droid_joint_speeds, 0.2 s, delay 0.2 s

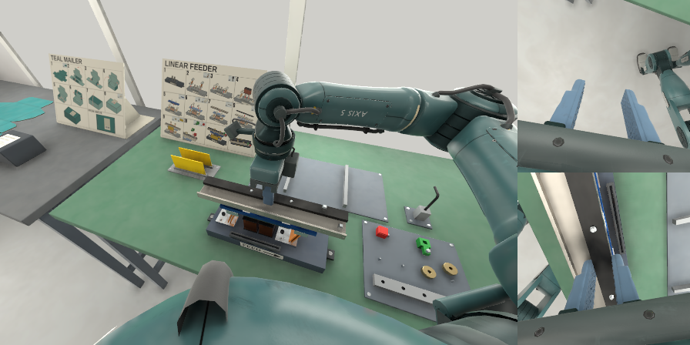R joints 88 34 -82 118 -88 98 24, 366 -92 159, -1 -1 -100, 87 -50 -1, 21. L joints 122 90 -101 118 100 -107 4, 328 413 233, 1 0 -100, -43 -90 -1, 45. Torso joints 382. Base. Head -11 45. Camera 109 -16 492, 69 -14 -71, -19 -98 0

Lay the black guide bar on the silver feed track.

[-0.03, 0.00, -0.02, 0.00, -0.04, -0.02, -0.01, 0.90, 0.00, 0.00, 0.00, -0.01, 0.00, 0.00, 0.00, 0.59, 0.000, 0.000, 0.000, 0.00, 0.00, 0.00]
